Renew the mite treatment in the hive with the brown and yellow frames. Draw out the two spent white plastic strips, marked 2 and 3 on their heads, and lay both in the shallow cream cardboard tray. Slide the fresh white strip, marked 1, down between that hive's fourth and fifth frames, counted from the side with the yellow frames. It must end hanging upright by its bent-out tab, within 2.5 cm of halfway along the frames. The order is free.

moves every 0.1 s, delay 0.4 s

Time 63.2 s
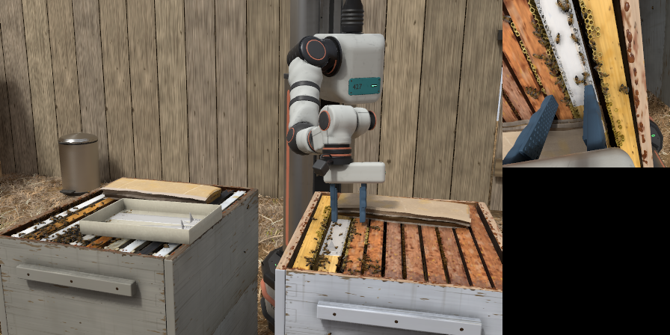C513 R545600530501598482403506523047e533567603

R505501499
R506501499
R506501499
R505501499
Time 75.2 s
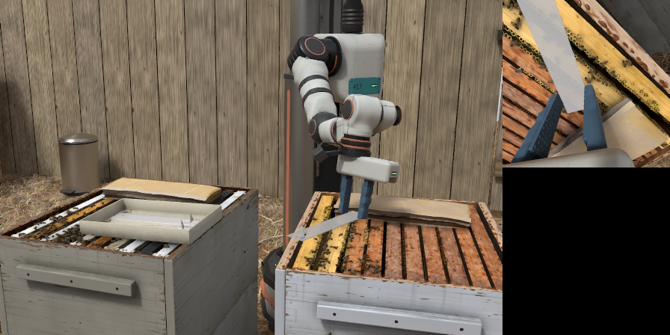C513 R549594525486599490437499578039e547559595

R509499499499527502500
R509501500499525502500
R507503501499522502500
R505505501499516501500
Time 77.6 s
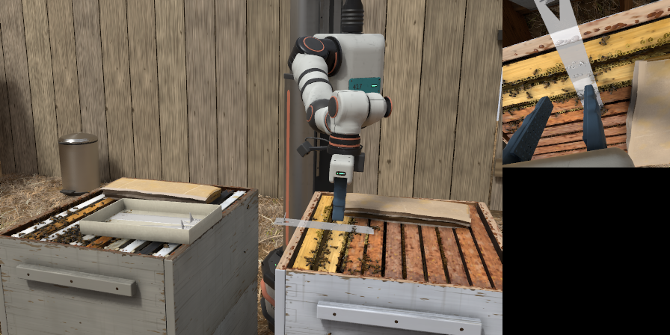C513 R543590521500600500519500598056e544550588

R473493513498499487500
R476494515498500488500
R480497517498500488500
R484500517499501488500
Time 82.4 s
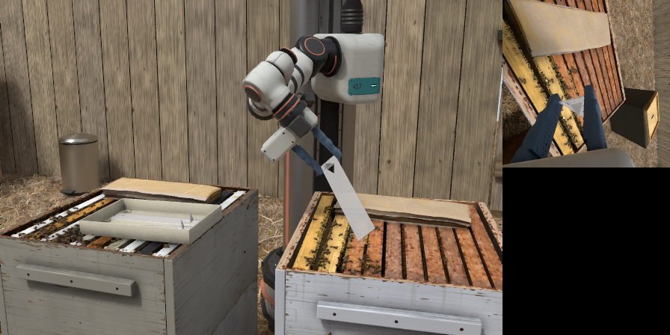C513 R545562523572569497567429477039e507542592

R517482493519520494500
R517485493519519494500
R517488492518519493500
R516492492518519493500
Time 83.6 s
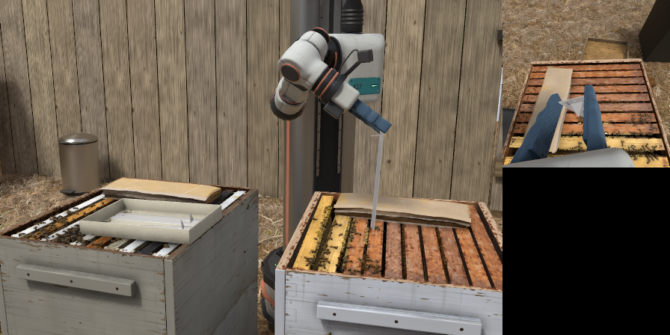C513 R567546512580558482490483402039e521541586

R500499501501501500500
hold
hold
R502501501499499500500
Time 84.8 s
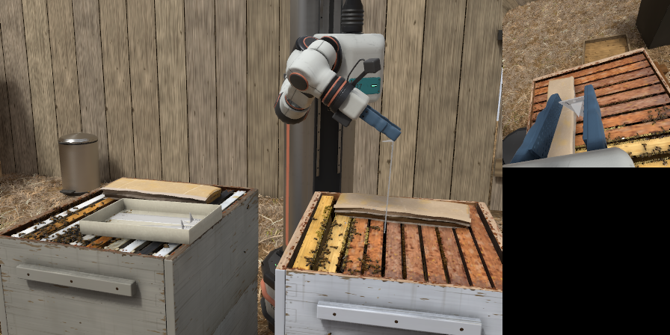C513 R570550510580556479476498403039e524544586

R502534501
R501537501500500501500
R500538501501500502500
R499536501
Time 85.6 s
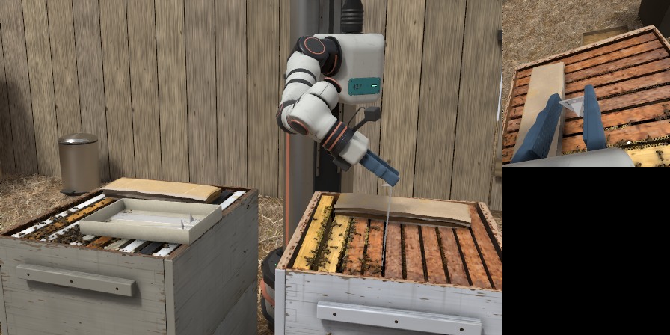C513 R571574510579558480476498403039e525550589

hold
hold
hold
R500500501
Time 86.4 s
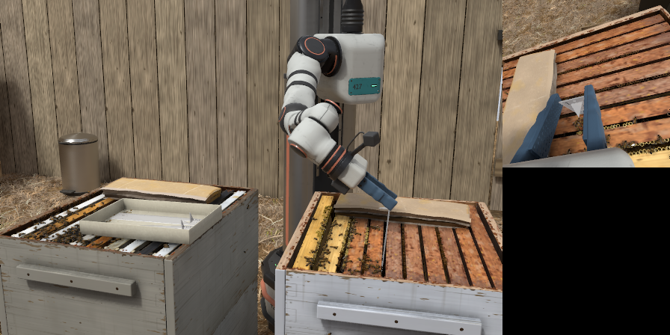C513 R571585510578558479476498403039e527552590

R500504501
R500504501
R500505501
R500505501
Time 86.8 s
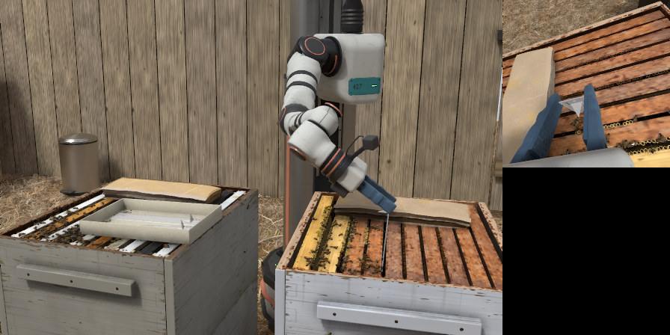C513 R570587510578559479475498403039e527553591

R500504501
R500504502
R500505502
R500505501
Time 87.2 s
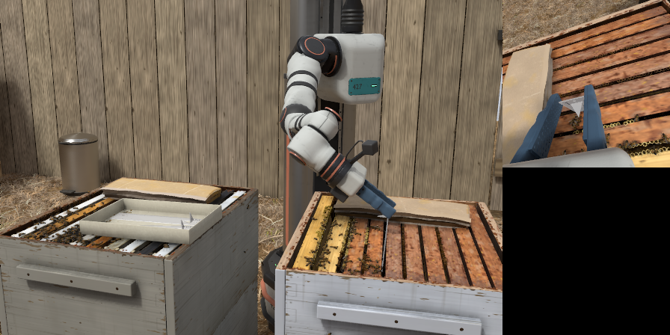C513 R570589510578559479475498403039e528553591

R500505501
R500505501
R499505501
R499504501
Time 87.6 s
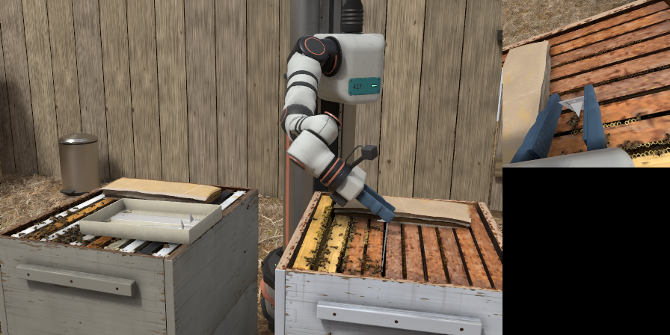C513 R570591510578559479475498403039e528553591

R500504501
R500505501
R500505501
R500503501
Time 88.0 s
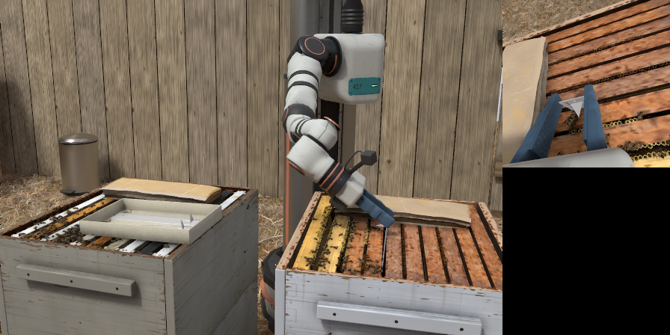C513 R570594510578559479475498403039e529553590

hold
hold
R500499502500500500510
R500500502500500500509
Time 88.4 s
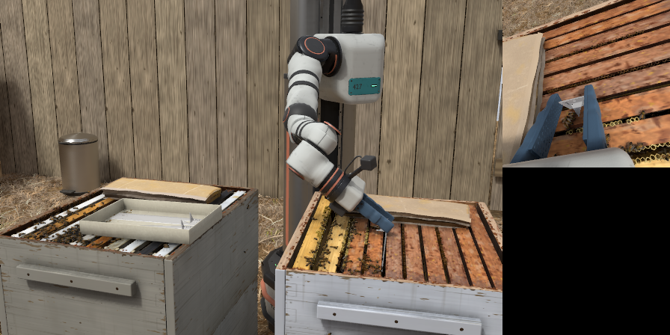C513 R570597510578559479475498403039e530552590

hold
hold
R500497501
R498491499
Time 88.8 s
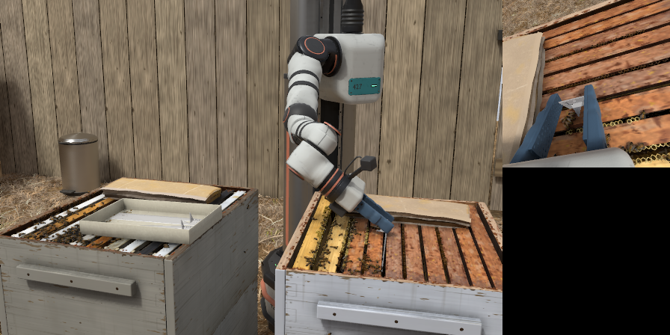C513 R570597510578559479475498403046e530553590

R495484498
R493475500
R491468503
R489462505
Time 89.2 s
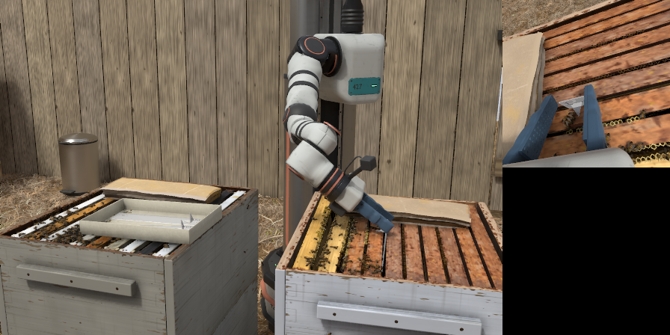C513 R569596510578559479475498403048e530553590

R489461505
R490465504
R492471504500500499540
R494479503500500499540
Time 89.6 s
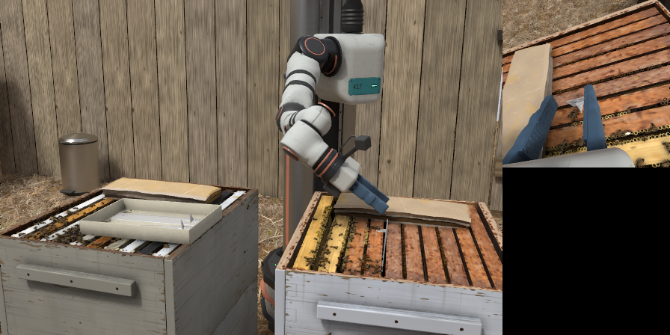C513 R566585510578559479475498403048e525552591

R496486502500499499540
R498492501500499500527
R500497501
hold
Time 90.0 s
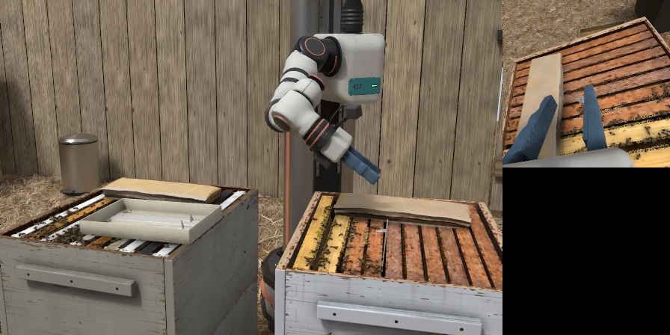C513 R561571512578559478475498403057e518550591

hold
hold
hold
hold
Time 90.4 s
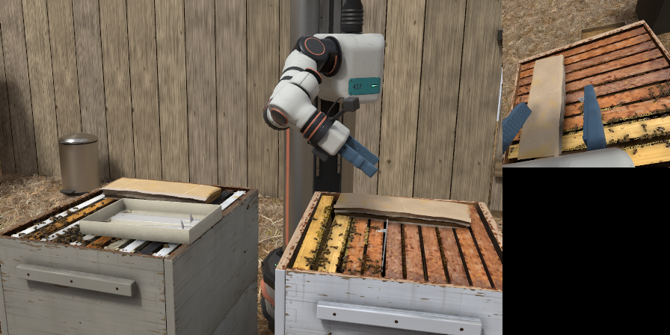C513 R560568512578559479475498403095e517548591

hold
hold
hold
hold
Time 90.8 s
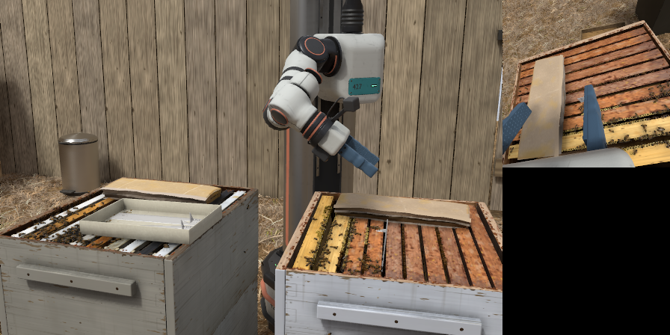C513 R560568512578559479475498403095e517548591

hold
hold
hold
hold
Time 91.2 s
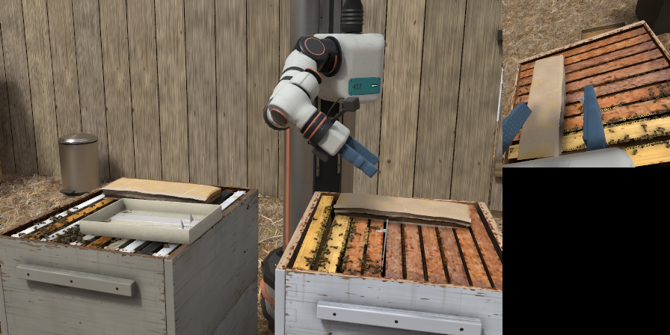C513 R560568512578559479475498403095e517548591

hold
hold
hold
hold
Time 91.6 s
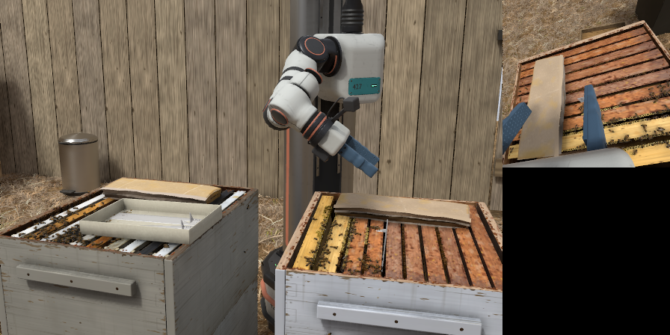C513 R560568512578559479475498403095e517548591

hold
hold
hold
hold
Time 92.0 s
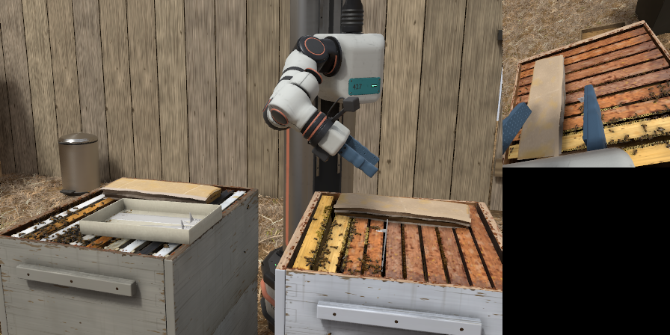C513 R560568512578559479475498403095e517548591

done
